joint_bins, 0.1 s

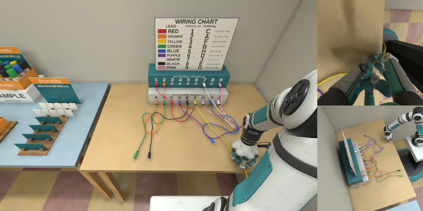R joints 31 13 133 -12 43 -145, 334 -208 853, -20 -5 -98, -55 83 7, 22, tips 0 25 105, 19 -6 148, 11 16 148, 4 -11 124, 23 9 79. Torso joints 608. Base. Head 0 45. Camera 22 186 1557, 71 0 -71, 0 -100 0

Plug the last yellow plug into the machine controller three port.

128 128 128 128 128 128 41 128 128 128 127 128 128 127 127 128 128 128 128 128 128 128 128 128 128 128 128 128
